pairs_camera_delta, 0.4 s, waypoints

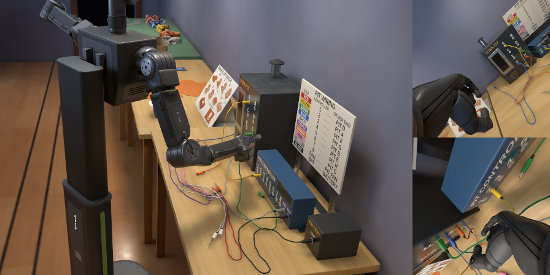R 158 44 1931, -7 -40 92, 24 88 40, 12, tips 15 22 90, 14 57 91, 6 36 62, -8 34 55, -18 33 50. L -282 -298 2135, 28 84 47, -93 35 -7, 13, tips 14 -22 90, 14 -58 92, 5 -37 62, -8 -34 55, -18 -33 50. Base. Camera 994, 5 -91 -42

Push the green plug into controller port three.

R: position x=-2 y=+41 z=-73 rotation rx=-14.4 ry=-7.0 rz=-25.7 grip=+1 thumb thumb_x=+0 thumb_y=+0 thumb_z=+0 index index_x=+0 index_y=+1 index_z=+0 middle middle_x=+0 middle_y=+0 middle_z=+0 ring ring_x=+0 ring_y=+0 ring_z=+1 little little_x=+0 little_y=+0 little_z=+0 | L: position x=-1 y=+0 z=+1 rotation rx=+0.0 ry=+0.1 rz=-0.1 grip=-1 thumb thumb_x=+0 thumb_y=+0 thumb_z=+0 index index_x=+0 index_y=+1 index_z=+0 middle middle_x=+0 middle_y=+0 middle_z=-1 ring ring_x=+0 ring_y=+0 ring_z=+0 little little_x=+0 little_y=+0 little_z=+0 | base forward=+0 left=+1 turn_left=+0.0
